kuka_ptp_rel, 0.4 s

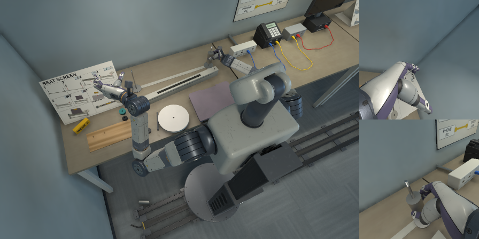R joints 48 34 -57 61 13 -30 117, 781 -296 875, 58 48 -65, 64 -77 1, 32, tips 16 22 124, 23 70 125, 7 69 125, -10 43 56, -22 42 51. L joints 16 31 17 139 2 -81 107, 519 413 1252, 98 -17 -13, -17 -98 -3, 96, tips 15 12 123, 23 -106 124, 6 -106 125, -10 -40 66, -22 -39 60. Torso joints 748. Base. Camera -175 379 1962, 45 -20 -87, -40 -92 1

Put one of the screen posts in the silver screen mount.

R: PTP_REL {A1 -1.71, A2 -3.06, A3 1.40, A4 -5.73, A5 -3.55, A6 4.14, A7 0.98}
R: GRIP(17.5)
L: PTP_REL {A1 0.03, A2 0.00, A3 -0.05, A4 0.03, A5 -0.04, A6 -0.04, A7 0.01}
